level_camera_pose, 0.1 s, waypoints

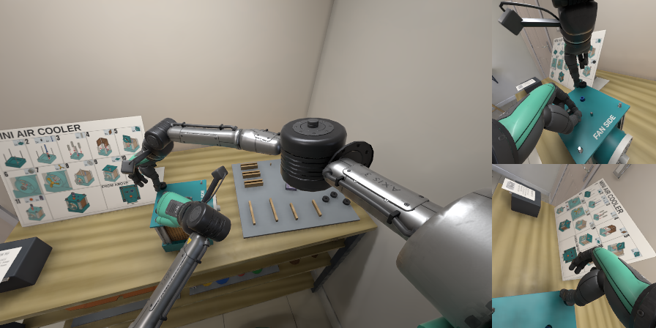R -295 444 398, -1 100 -1, -94 0 34, 42, tips 20 14 125, 24 70 125, 6 71 125, -10 40 66, -21 39 60. L -179 456 326, -10 86 50, 94 24 -23, 0, tips 21 -44 120, 17 -53 122, 6 -45 64, -10 -43 57, -22 -41 51. Base. Head -14 41. Camera 616, 0 67 74, 100 0 0
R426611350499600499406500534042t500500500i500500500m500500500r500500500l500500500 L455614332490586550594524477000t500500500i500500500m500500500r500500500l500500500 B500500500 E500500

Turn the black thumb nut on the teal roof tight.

R429612356500600499406500534030t497512499l501500499 L454619332490588547594523477000t494506503i499498502 E505499
